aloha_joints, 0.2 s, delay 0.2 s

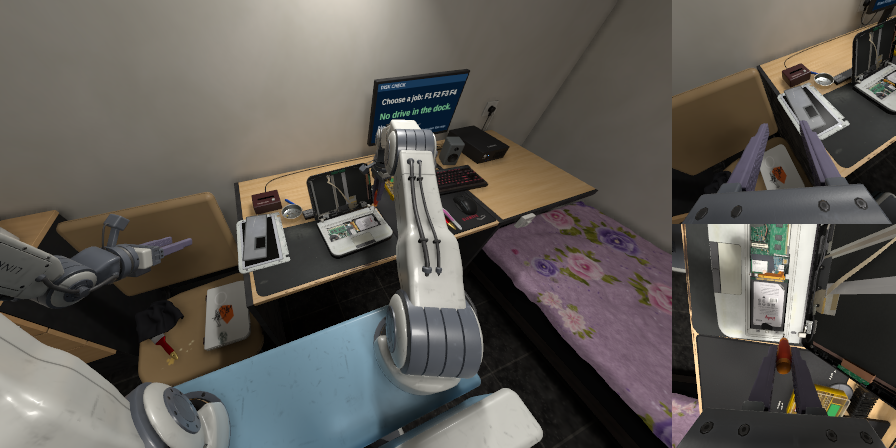R joints 23 68 51 0 61 63, 822 -419 122, 0 0 -100, 100 6 0, 19. L joints 28 25 137 112 43 21, 712 244 252, 71 -33 -62, -42 -91 0, 45. Torso joints 737. Camera 234 -27 726, 62 -23 -75, -34 -94 0
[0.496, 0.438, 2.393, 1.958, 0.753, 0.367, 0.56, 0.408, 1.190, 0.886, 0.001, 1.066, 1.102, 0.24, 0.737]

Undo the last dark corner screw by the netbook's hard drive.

[0.496, 0.439, 2.393, 1.958, 0.753, 0.366, 0.56, 0.408, 1.192, 0.899, 0.001, 1.051, 1.979, 0.00, 0.737]
